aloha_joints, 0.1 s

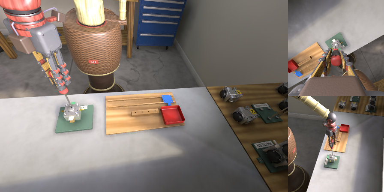R joints 2 13 27 86 -2 53 24, 620 -27 266, 0 -3 -100, -42 -91 3, 31. Torso joints 263. Camera 952 172 601, -61 17 -77, 12 98 13
[0.034, 0.226, 0.471, 1.505, -0.035, 0.933, 0.425, 0.23, 0.263]

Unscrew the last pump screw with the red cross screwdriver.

[0.023, 0.253, 0.463, 1.474, -0.021, 0.958, 0.976, 0.16, 0.263]
